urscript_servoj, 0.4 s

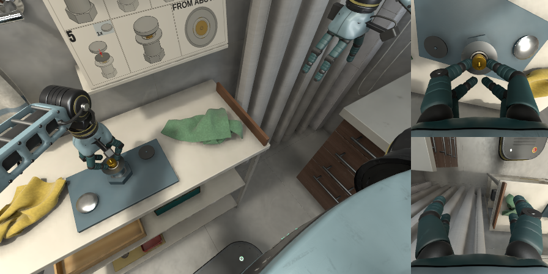R joints -40 84 66 112 -84 115 109, 348 -451 286, 0 0 -100, 0 100 0, 112, tips 19 -66 131, 19 66 131, -19 66 131, -19 -66 131. L joints 90 26 -104 74 -87 77 151, 553 135 92, 0 1 -100, -24 97 1, 19, tips 19 17 131, 19 -18 131, -19 -11 129, -19 12 129. Torso joints 655. Base. Camera 144 81 630, 47 -33 -82, -58 -82 0
servoj([-0.6938, 1.4680, 1.1460, 1.9601, -1.4688, 2.0157, 1.8980]) # right
rq_move(0) # right
set_thumb([0.019, -0.066, 0.131]) # right
set_index([0.019, 0.066, 0.131]) # right
set_middle([-0.019, 0.066, 0.131]) # right
set_ring([-0.019, -0.066, 0.131]) # right
servoj([1.5782, 0.4619, -1.8082, 1.2982, -1.5103, 1.3471, 2.6397]) # left
rq_move(211) # left
set_thumb([0.019, 0.017, 0.131]) # left
set_index([0.019, -0.018, 0.131]) # left
set_middle([-0.019, -0.011, 0.129]) # left
set_ring([-0.019, 0.012, 0.129]) # left
set_torso([0.655])
set_base([0.000, 0.000, 0.0000])

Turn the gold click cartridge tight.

servoj([-0.6926, 1.4658, 1.1475, 1.9631, -1.4686, 2.0178, 1.8992]) # right
servoj([1.5616, 0.4422, -1.7796, 1.3212, -1.5329, 1.3563, 1.6050]) # left
rq_move(248) # left
set_thumb([0.019, -0.005, 0.120]) # left
set_index([0.019, 0.016, 0.112]) # left
set_middle([-0.019, 0.014, 0.115]) # left
set_ring([-0.019, -0.013, 0.115]) # left
set_base([0.000, 0.000, -0.0001])
